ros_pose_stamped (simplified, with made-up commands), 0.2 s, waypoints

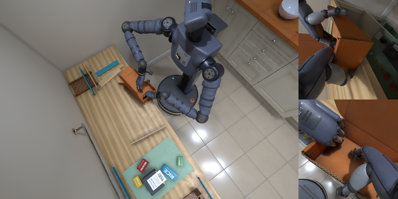R 394 -91 832, -23 25 -94, 95 27 -16, 96, tips 15 -8 123, 21 106 124, 4 106 125, -12 107 122, -28 104 102. L 449 18 820, 55 2 -83, -4 100 0, 4, tips 15 -36 123, 21 -55 125, 4 -55 125, -13 -54 122, -28 -53 109. Base. Camera 610 376 1995, -14 -28 -95, -82 58 -5
right_pose: {position: {x: 0.3935, y: -0.0906, z: 0.8317}, orientation: {x: -0.605, y: -0.778, z: -0.026, w: 0.170}}
right_gripper: {position: 0.0960}
right_thumb: {thumb_x: 0.0152, thumb_y: -0.0078, thumb_z: 0.1226}
right_index: {index_x: 0.0212, index_y: 0.1057, index_z: 0.1241}
right_middle: {middle_x: 0.0036, middle_y: 0.1063, middle_z: 0.1255}
right_ring: {ring_x: -0.0124, ring_y: 0.1067, ring_z: 0.1223}
right_little: {little_x: -0.0279, little_y: 0.1044, little_z: 0.1022}
left_pose: {position: {x: 0.4490, y: 0.0182, z: 0.8199}, orientation: {x: -0.021, y: 0.957, z: 0.005, w: 0.288}}
left_gripper: {position: 0.0036}
left_thumb: {thumb_x: 0.0154, thumb_y: -0.0364, thumb_z: 0.1235}
left_index: {index_x: 0.0211, index_y: -0.0551, index_z: 0.1246}
left_middle: {middle_x: 0.0042, middle_y: -0.0550, middle_z: 0.1245}
left_ring: {ring_x: -0.0130, ring_y: -0.0540, ring_z: 0.1216}
left_little: {little_x: -0.0280, little_y: -0.0535, little_z: 0.1090}
base: {forward: 0.0000, left: 0.0000, turn_left: 0.000}

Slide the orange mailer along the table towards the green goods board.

right_pose: {position: {x: 0.3872, y: -0.0946, z: 0.8189}, orientation: {x: -0.602, y: -0.775, z: -0.006, w: 0.194}}
right_thumb: {thumb_x: 0.0125, thumb_y: -0.0058, thumb_z: 0.1231}
right_index: {index_x: 0.0212, index_y: 0.1047, index_z: 0.1247}
right_middle: {middle_x: 0.0036, middle_y: 0.1054, middle_z: 0.1255}
right_ring: {ring_x: -0.0185, ring_y: 0.0929, ring_z: 0.1257}
right_little: {little_x: -0.0277, little_y: 0.1044, little_z: 0.1024}
left_pose: {position: {x: 0.4501, y: 0.0191, z: 0.8132}, orientation: {x: -0.022, y: 0.959, z: 0.006, w: 0.283}}
left_gripper: {position: 0.0000}
left_thumb: {thumb_x: 0.0174, thumb_y: -0.0625, thumb_z: 0.1115}
left_index: {index_x: 0.0203, index_y: -0.0430, index_z: 0.1196}
left_middle: {middle_x: 0.0041, middle_y: -0.0490, middle_z: 0.1213}
left_ring: {ring_x: -0.0116, ring_y: -0.0484, ring_z: 0.1190}
left_little: {little_x: -0.0272, little_y: -0.0516, little_z: 0.1087}
